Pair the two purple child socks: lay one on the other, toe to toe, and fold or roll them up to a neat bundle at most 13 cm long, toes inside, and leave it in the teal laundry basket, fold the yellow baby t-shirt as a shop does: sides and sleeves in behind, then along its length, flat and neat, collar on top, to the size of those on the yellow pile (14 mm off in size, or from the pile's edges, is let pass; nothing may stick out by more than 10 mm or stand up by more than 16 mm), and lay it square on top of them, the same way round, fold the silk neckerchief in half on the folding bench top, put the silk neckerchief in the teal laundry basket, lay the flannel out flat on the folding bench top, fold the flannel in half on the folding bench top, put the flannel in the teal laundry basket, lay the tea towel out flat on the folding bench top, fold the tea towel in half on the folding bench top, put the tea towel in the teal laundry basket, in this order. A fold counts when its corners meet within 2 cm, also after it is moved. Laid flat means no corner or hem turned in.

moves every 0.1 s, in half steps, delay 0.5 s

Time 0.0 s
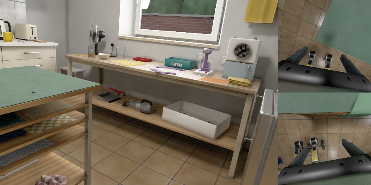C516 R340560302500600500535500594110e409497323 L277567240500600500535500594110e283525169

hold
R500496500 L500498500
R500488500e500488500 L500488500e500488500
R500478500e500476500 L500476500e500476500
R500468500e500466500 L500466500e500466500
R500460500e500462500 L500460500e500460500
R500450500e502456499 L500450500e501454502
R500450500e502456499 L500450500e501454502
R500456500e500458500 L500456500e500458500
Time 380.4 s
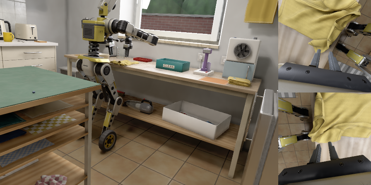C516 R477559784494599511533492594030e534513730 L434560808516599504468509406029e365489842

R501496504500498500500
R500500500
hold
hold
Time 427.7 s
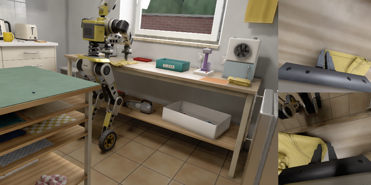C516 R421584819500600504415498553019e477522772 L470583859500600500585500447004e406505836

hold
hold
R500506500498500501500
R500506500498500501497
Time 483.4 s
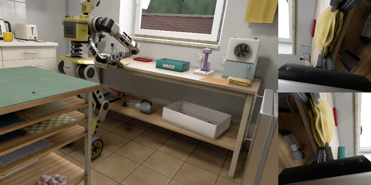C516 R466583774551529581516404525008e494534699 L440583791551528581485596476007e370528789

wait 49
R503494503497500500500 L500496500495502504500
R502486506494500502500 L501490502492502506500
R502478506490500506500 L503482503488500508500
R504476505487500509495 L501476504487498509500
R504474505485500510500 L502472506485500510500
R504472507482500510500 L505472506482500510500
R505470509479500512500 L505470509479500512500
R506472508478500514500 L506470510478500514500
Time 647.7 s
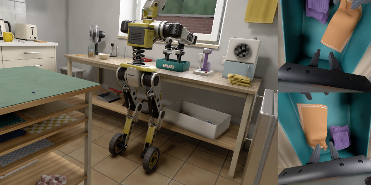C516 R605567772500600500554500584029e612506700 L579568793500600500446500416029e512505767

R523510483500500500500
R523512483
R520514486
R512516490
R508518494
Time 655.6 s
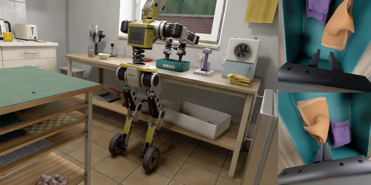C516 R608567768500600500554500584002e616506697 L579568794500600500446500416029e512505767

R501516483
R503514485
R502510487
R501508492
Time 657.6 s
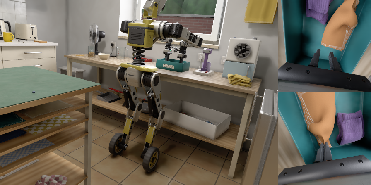C516 R609573761502600498554500584002e619509692 L579568793500600500446500416029e511505767

R502504499488500479500 L487498500
R502502499491500487500 L492498499
R500502500495500491500 L494498500
R500500500498500494500
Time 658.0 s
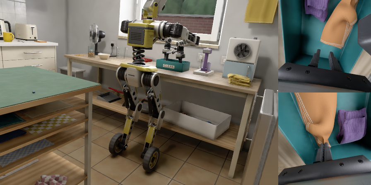C516 R609574761518598489554500584002e613507699 L576568794500600500446500416029e508505769

hold
hold
hold
hold
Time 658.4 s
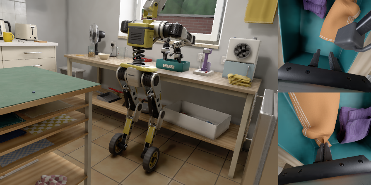C516 R610575761530593481554500584002e608508703 L573567794500600500446500416029e505505771

hold
hold
R498486501504500505500 L497488500499500498503
R497472503509500508500 L496474498497500497505
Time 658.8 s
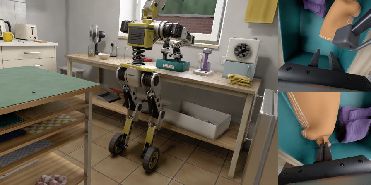C516 R610575761532593480554500584002e607508703 L573567794500600500446500416029e505505771

R497456505513498510500 L492460494496500493500
R494448505515498511500 L488454492495500491500
R492440506517498514500 L484452490494500492500
R492436506519498513500 L484454487492500491505e462482514
R494436505520498512500 L484460485492500488500e460482515
R491438505520498512500 L481468484492500488503e455492512
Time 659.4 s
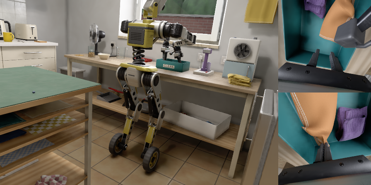C516 R609570761528595486553497585002e612505700 L572562793503600498446500416034e502503772

R488440502519498510500 L480480480491500487500
R483440496518500509500 L478488477490500485504
R474440482519500507500e531474463 L471494469490500482500
R466436469522498505500e532476460 L466494460489500478504
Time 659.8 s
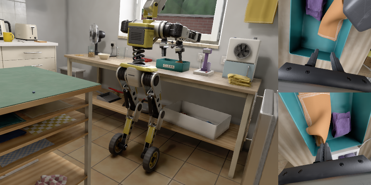C516 R607555763518598502553489584002e620500694 L568552790511599493446500416042e493499776

R458436457521498503500e532482454 L460494453488500476500
R453438451521498503500e528484458 L459494451489498475503
R452442446521498503500e525480458 L457498450488500473500
R451442445521498503500e518484466 L457498450488500473503
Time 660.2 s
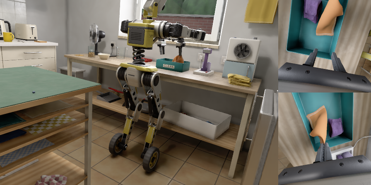C516 R604543761512598515553481583002e626495687 L564549785522597487446501416046e481501778

R449444443520498502500e514484473 L459496448488500476500
R449448443518498503500e511478475 L460496450488500476503
R453456445517498501500e507480481 L463500453489500478500
R460460453514500501500 L468500459492500481500
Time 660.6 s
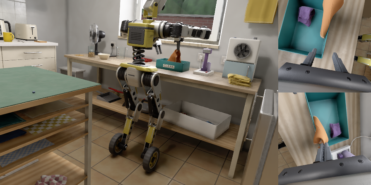C516 R594529751510594532552468579002e632491678 L555548775540590480447504415053e462505776

R470470465510500502500 L478496471496500485500
R482484479506500500500 L484500482495500491500
R491494489
R497498497 L499500498
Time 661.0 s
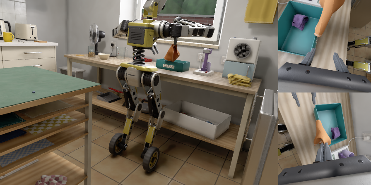C516 R582517738509588547552456574002e635487672 L545547763556578472449507415059e444507770

hold
hold
hold
hold
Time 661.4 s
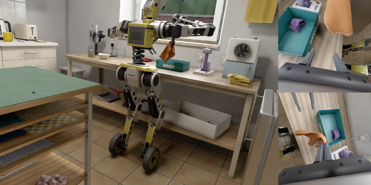C516 R579514733509586550552453572002e635484672 L542547760561574471449508414059e437507767

hold
hold
hold
hold
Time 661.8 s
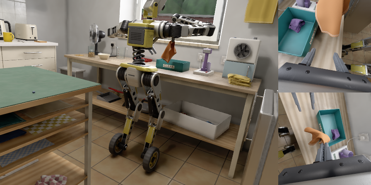C516 R579514733508586550552454572002e635484672 L542547760560574470449507414059e437507767

hold
hold
hold
hold
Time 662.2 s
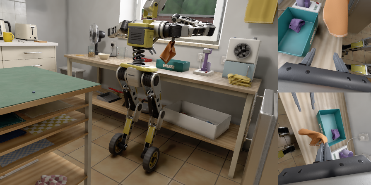C516 R579514734508586550552454572002e635484672 L542547760560574470449507414059e438507767

hold
hold
hold
hold
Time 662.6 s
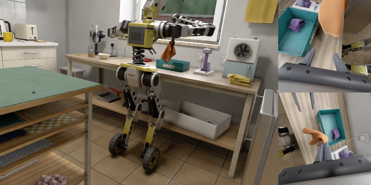C516 R579514734508586550552454572002e635484672 L542547760560574470449507414059e438507767

hold
hold
hold
hold
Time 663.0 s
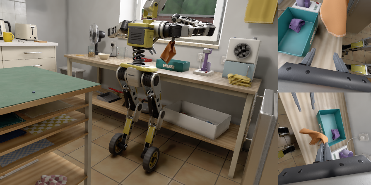C516 R579514734508586550552454572002e635484672 L542547760560574470449507414059e438507767

hold
hold
hold
hold
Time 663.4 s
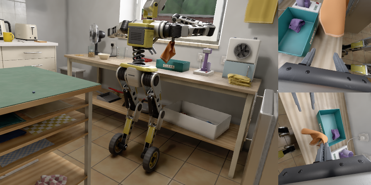C516 R579514734508586550552454572002e635484672 L542547760560574470449507414059e438507767

hold
hold
hold
hold
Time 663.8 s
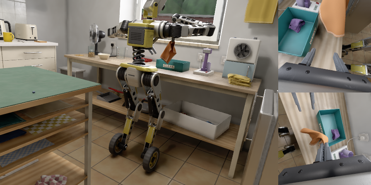C516 R579514734508586550552454572002e635484672 L542547760560574470449507414059e438507767

hold
hold
hold
hold
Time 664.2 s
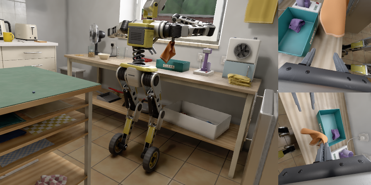C516 R579514734508586550552454572002e635484672 L542547760560574470449507414059e438507767

hold
hold
hold
hold
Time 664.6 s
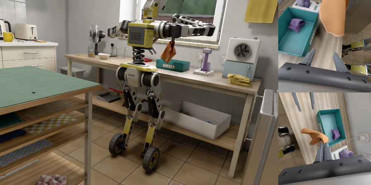C516 R579514734508586550552454572002e635484672 L542547760560574470449507414059e438507767

hold
hold
hold
hold
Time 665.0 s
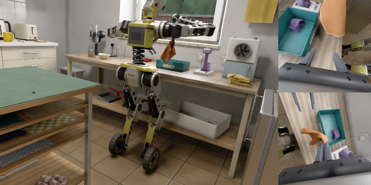C516 R579514734508586550552454572002e635484672 L542547760560574470449507414059e438507767

hold
hold
hold
hold
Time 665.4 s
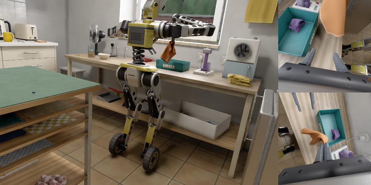C516 R579514734508586550552454572002e635484672 L542547760560574470449507414059e438507767

hold
hold
hold
hold
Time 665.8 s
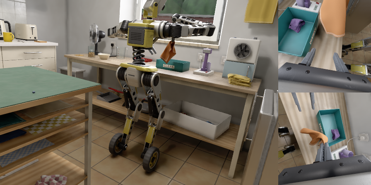C516 R579514734508586550552454572002e635484672 L542547760560574470449507414059e438507767

hold
hold
hold
hold
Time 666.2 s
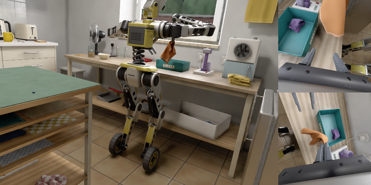C516 R579514734508586550552454572002e635484672 L542547760560574470449507414059e438507767

hold
hold
hold
hold
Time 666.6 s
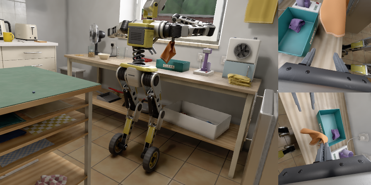C516 R579514734508586550552454572002e635484672 L542547760560574470449507414059e438507767

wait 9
L500500500502500499500
R497498500500506500500 L503502497500498497500
R494498500498512501500 L506502492499494498500
R492498499497516503500 L509502489497490497500
R493498498496520501500 L511502488499490496500
R493498498496526501500 L512504487498488494500
R490498498494528502500e479468525 L513504484498486494500
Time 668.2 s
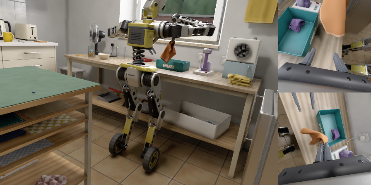C516 R579514733509586550552454572002e635484672 L542547760561574471449508414059e437507767

R487498498495530504500e480456520 L514506483496484493500
R487496498497532503500e474448519 L516504481495484491500
R489496496497534500500e474450519 L517504480495484491500
R490496498497536500500e469448519 L517504480495484491500
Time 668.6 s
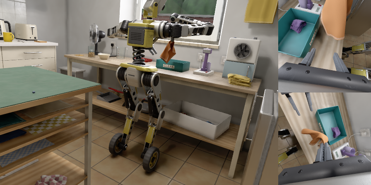C516 R577513733514588546562456565002e632482677 L545548758565572474455508411059e437508766

R489496499499536498500e466448518 L517504480495484491500
R487496498500534500500e463450515 L517504480495484491500
R487498498502534499500e463454515 L517504480495486491500
R489498496500534497500e463464518 L517504480494486490500
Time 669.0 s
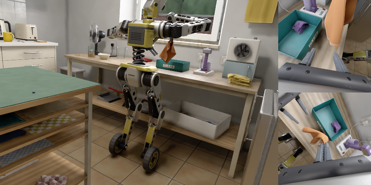C516 R575513733523589539576459550002e627471682 L548549754571567480467508406059e437510766

R489498496502532496500e463466515 L517504483494486490500
R490498498503530497500e461462510 L517504483494488490500
R490496498503528497500e467470510 L515502484495488491500
R490496498502524496500e472482513 L513502484495490491500
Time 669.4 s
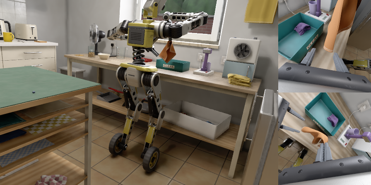C516 R572512732534589530587458526002e619461685 L552550749578561487480506402059e438513765

R493498498502520496500e475484511 L509502489496492493500
R494498500503516497500 L509502492498492494500
R497500500503512497500e480482498 L505502493497494497500
R499500498502508499500 L503502495
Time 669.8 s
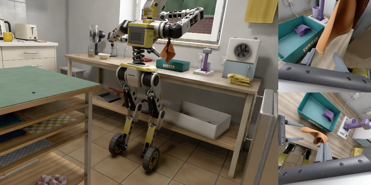C516 R570511732542588523590456505002e611454688 L556551745584554492489502401059e439520763

R497498500e490488495 L502500499499500498500
Le500494503
hold
L500500500
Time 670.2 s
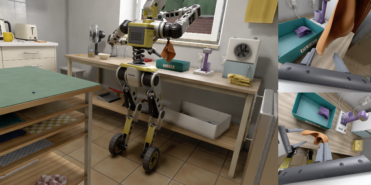C516 R569511731546587519589454494002e606450690 L557551743586551496495500400059e440525761

hold
hold
hold
hold
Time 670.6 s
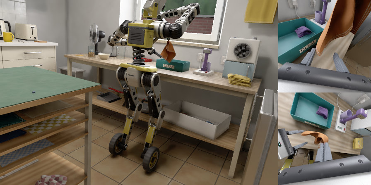C516 R568511731547586518588454491002e605449689 L558551743587550496495500400059e440524762

hold
hold
hold
hold
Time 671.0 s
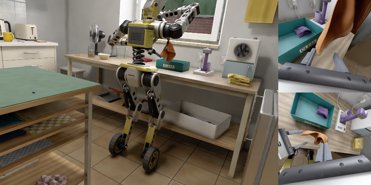C516 R568511731547586518588454491002e605449689 L558551743587550496495500400059e440524762

hold
hold
hold
hold
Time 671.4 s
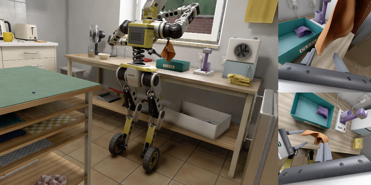C516 R568511731547586518588454491002e605449689 L558551743587550496495500400059e440524762

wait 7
R500494500 L500500500500500494500
R500486500 L503498500501500489500
R500480500 L503496500500500484500
R500476500 L503496500499500483496
R500472500 L502498499500500482500
R500470500e493478485 L503498497499500480497
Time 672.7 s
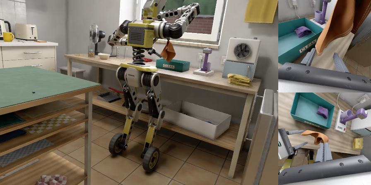C516 R568511731547586518588454491002e605449689 L558551743587549496495500400059e439525761

R500474500e490476485 L506496498498500479500
R500478500 L507496499499500477500
R500484500 L507498499500500479500
R500486500 L509498498500498482497
